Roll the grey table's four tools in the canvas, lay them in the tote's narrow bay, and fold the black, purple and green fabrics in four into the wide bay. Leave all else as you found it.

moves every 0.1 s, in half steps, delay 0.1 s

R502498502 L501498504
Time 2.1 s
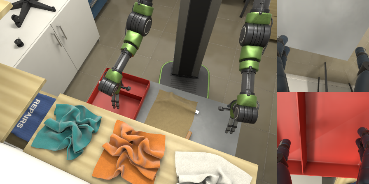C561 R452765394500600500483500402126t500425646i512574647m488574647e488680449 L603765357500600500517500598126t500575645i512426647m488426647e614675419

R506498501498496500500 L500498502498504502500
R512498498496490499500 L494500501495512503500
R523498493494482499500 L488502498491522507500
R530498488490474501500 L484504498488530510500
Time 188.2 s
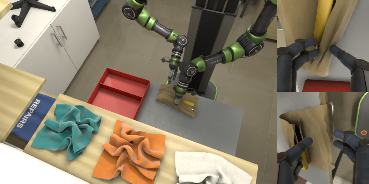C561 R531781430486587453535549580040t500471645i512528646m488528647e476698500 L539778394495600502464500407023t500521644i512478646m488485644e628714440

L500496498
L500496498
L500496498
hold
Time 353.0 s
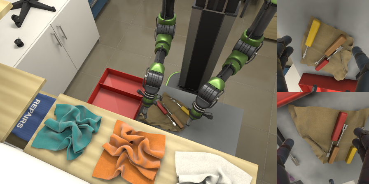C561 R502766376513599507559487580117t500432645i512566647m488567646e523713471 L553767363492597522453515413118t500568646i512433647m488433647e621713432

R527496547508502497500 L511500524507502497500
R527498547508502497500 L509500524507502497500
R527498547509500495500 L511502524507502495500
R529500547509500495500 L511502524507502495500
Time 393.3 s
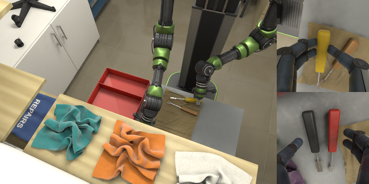C561 R493782347500600500551500586079t500451645i512547647m488547647e518707446 L566780392500600500483500401016t500516644i512483646m488483647e645711448

R502510502 L489504480498542500500
R500510502 L492512485500534500500t500479491
R500510502 L494520489500524500500
R500512502 L497526495
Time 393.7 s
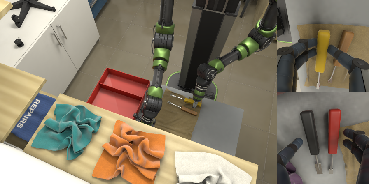C561 R493784347500600500551500586079t500451645i512547647m488547647e518707445 L565781388500600500460500408016t500516644i512483646m488483647e644712450

R500510502 L498528498
R500508502 L502524502500502502500
R502506502 L502518502
hold
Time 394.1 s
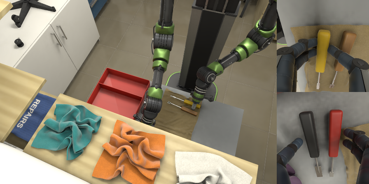C561 R493786347499600500551500586079t500451645i512547647m488547647e518707444 L564786388500600500457500410016t500516644i512483646m488483647e643712449

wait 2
R500498502t500505500i500496500m500496500 L500500500t500484493i500515494m500516493
Ri500495500m500495500 Lt500494498i500505498m500506498
Rt500505500 Lt500501500i500499500m500499500
Rt500505500i500495500m500495500 Lt500502500i500498500m500498500
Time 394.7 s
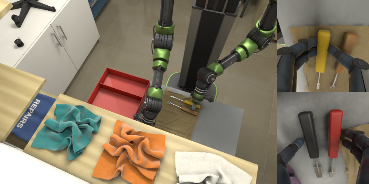C561 R493787347499600500551500586074t500454645i512545647m488545647e518707444 L564787388499600500457500410017t500517644i512483646m488483647e643712449

Rt500505500i500495500m500495500 Lt500502500i500498500m500498500
Rt500505500i500495500m500495500
Rt500505500i500495500m500495500 Lm500499500
Rt500505500i500495500m500495500
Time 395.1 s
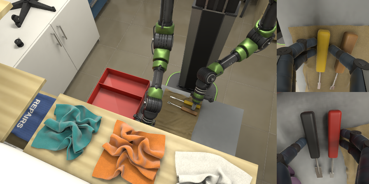C561 R493787347500600500551500586063t500459645i512540647m488540647e518707444 L564787387499600500457500410022t500519645i512481646m488481647e643712449

Rt500505500i500495500m500495500
Rt500505500i500495500m500495500
Rt500505500i500495500m500495500
Rt500505500i500495500m500495500
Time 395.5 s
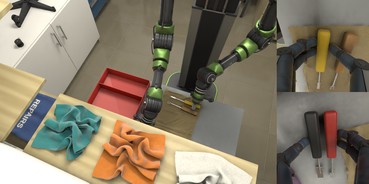C561 R493787347500600500551500586053t500465645i512535647m488534647e518707444 L564787387499600500457500410022t500519645i512480646m488480647e643712449

Rt500505500i500495500m500495500
Rt500505500i500494500m500495500
Rt500505500i500494500m500494500
Rt500501500i500499500m500499500
